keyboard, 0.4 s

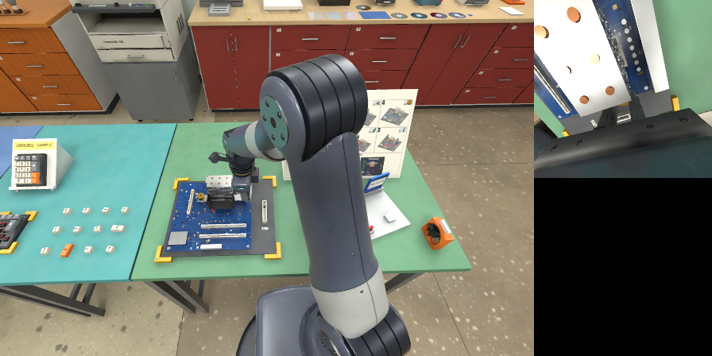R -69 632 430, -1 100 0, 4 0 100, 21. Base. Head 0 52. Camera 688, 0 79 62, 100 0 0

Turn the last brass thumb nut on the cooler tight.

> e48 x20
